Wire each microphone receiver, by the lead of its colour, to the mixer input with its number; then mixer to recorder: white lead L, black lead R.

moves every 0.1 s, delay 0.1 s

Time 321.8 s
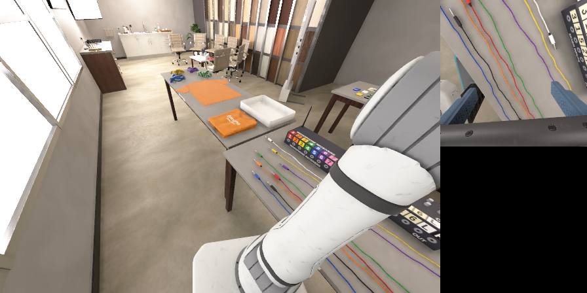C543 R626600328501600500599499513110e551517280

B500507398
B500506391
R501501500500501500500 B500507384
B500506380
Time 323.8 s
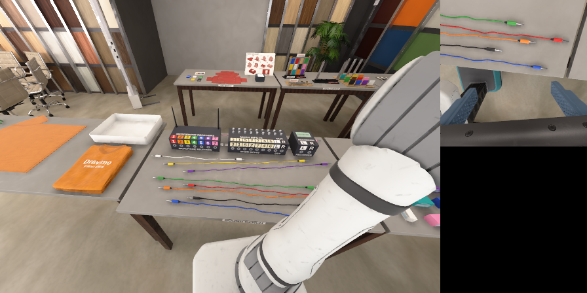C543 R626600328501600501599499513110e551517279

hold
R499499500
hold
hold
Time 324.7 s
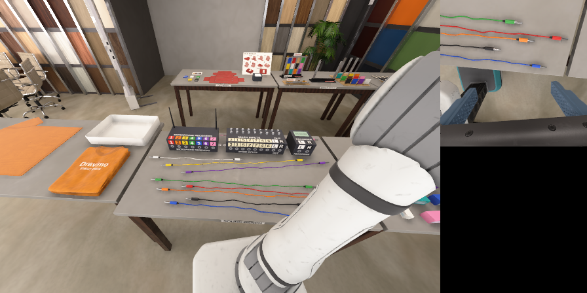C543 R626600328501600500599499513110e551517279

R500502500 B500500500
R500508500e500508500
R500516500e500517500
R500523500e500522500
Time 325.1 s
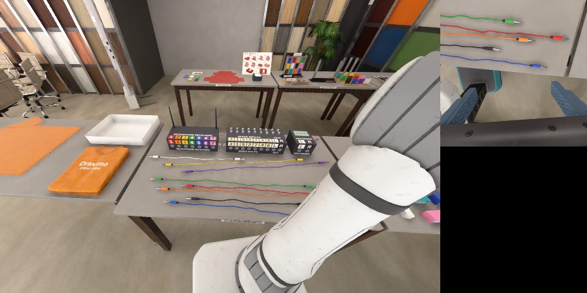C543 R626601328501600501599499513110e551516280

R500526500e501522501
R500524500e501521500
R500521500e500521500
R500518500e499521499
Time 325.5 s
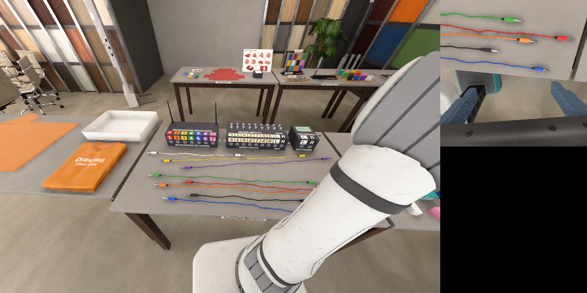C543 R626602328501600500599499513110e552516280

R500512500e498519499
hold
hold
hold
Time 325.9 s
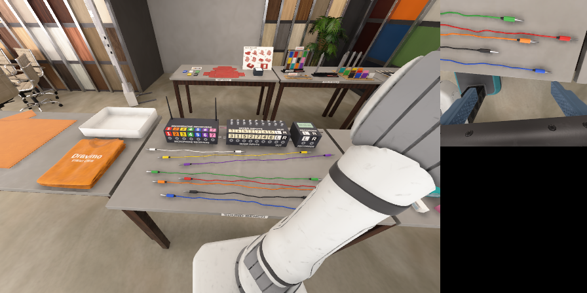C543 R626600328501600500599499513110e551517279

hold
hold
R478505507501494500460
R457511515503488501460
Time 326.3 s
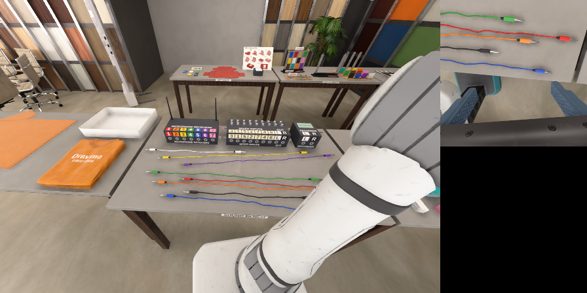C543 R626600328501600501599499513110e551517279

R445512518503486501460
R447512518503486501460
R447513519503486501460
R446513519503486501460
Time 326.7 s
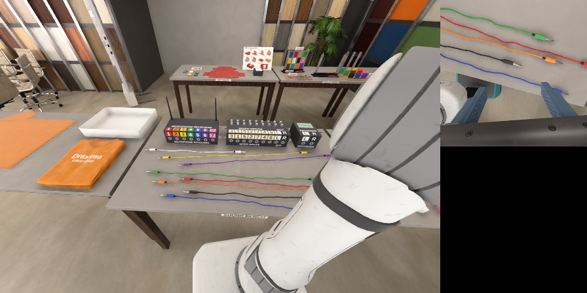C543 R604606336499600505594499533076e541515275

R446513518503486502460
R447512518503486503461
R447512518503486503500
R446513518503486502500
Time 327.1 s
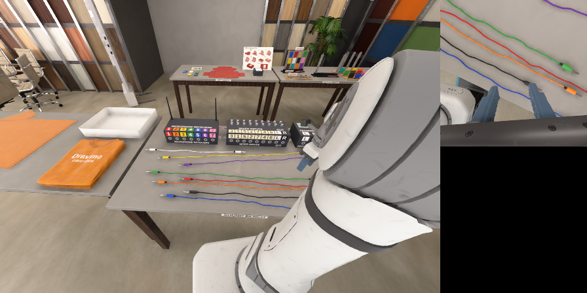C543 R581611344496600508586499552040e536515270

R446513518503485502500
R446512518503485503500
R446512519503486503500
R446513518502486503500
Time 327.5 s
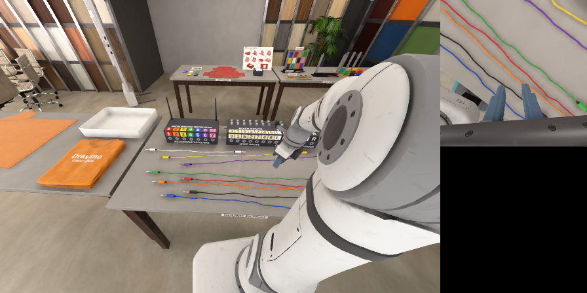C543 R559616351491599510573499569024e535515269

R446513518502486503500
R446513518502486504500
R446513518502486504500
R446513518502486504500
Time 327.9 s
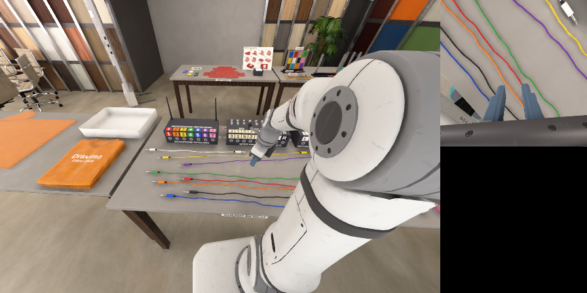C543 R533623359485598510555500583024e535515276

R445513518502486503500
R445513518502486503500
R446513518502485504500
R446513518501485504500
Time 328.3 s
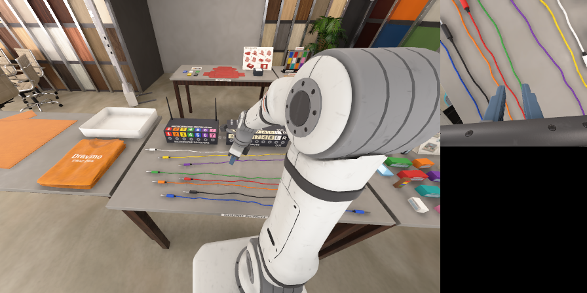C543 R513628366480597509539500592024e533516284

R446512518501486504500
R445513518501486504500
R446513518501486504500
R446513518501486504500
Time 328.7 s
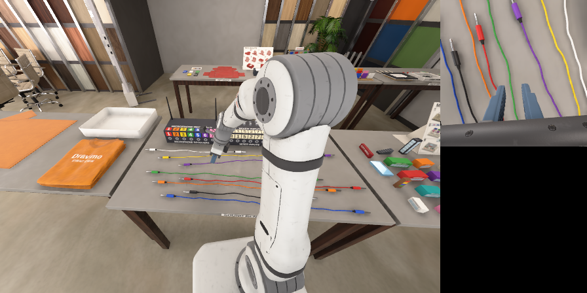C543 R491633373474596505519500598024e527520298

R446513517501486504500
R446513517500486504500
R446513518500486504500
R449512516500486504500
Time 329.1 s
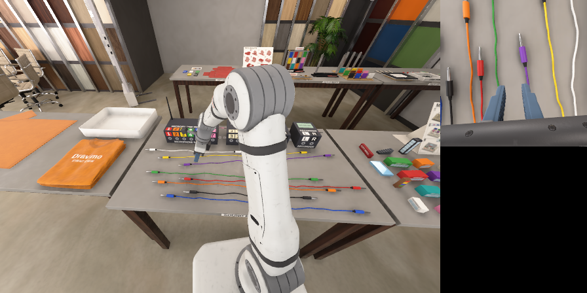C543 R468638380469595499499500600024e517526311

R467507510500491503500
hold
hold
R501500501
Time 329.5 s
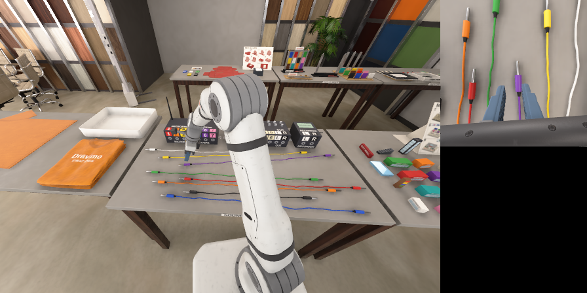C543 R457641383466594496488500599024e510532319

R500504502
R501518504500502500500
R502532506500503500500
R501535506
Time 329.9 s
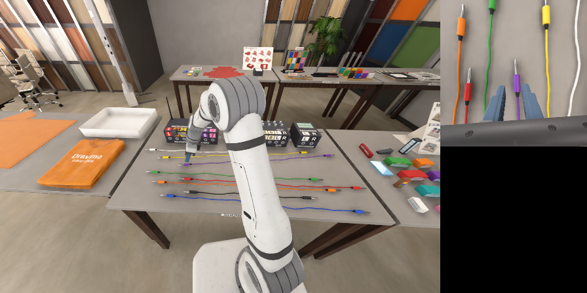C543 R457646385466594496490500599024e509533320

R501528503500501500500
R501518500
R500512500
hold
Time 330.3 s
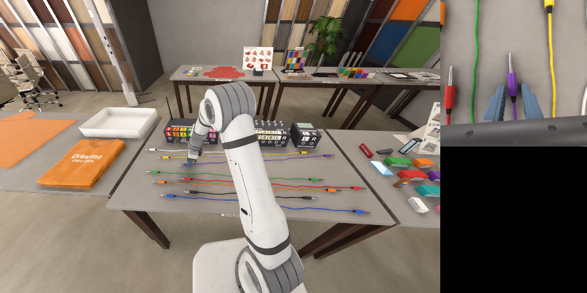C543 R458656386466594497491500600024e507538326

hold
R500502500500500500476
hold
hold
hold
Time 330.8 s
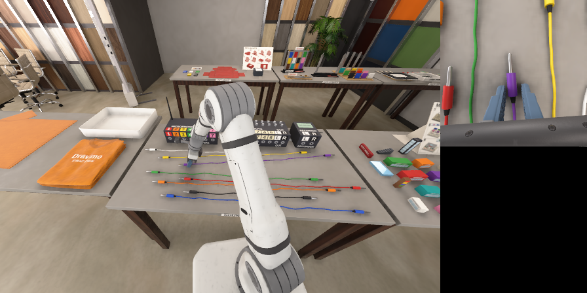C543 R458657386466594497491500600019e506539327

hold
hold
hold
hold
R500483499499502500500
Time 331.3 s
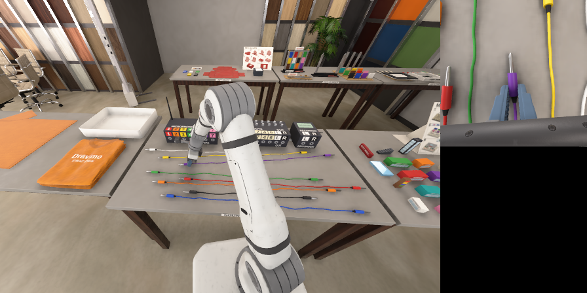C543 R458657386466594497491500600013e506539327

R501466500499504500500
R504466503500510500500
R506481506500516499500
R507492508500519499500
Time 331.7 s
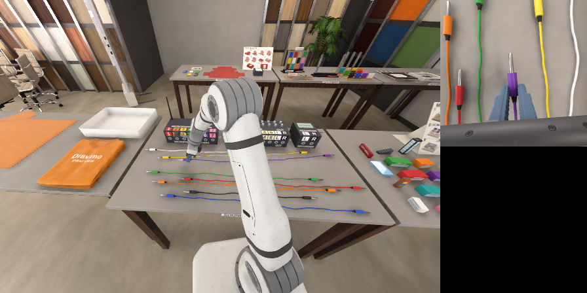C543 R458647387465594499499500600013e509534322

R507495508500520500500
R508496507500520500500
R508496508501519500500
R507496508501519500500
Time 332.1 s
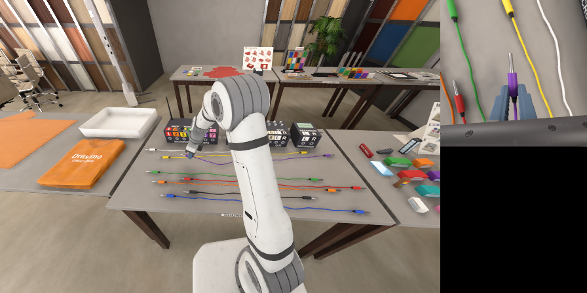C543 R461644390467594509527501596013e511532319

R508497508500519500500
R508497508500519499500
R508496508500519499500
R508495507500520500500
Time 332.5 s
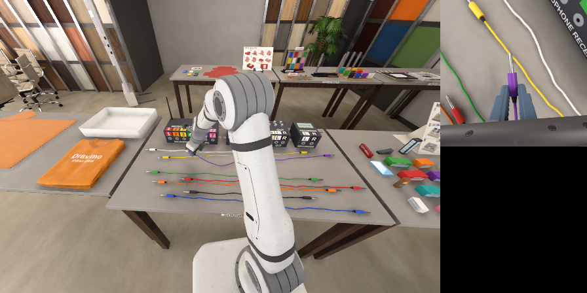C543 R465643393471594518553500585013e512530317

R508496507500520500500
R508497507500520500500
R508497507500519500500
R509496507500519500500
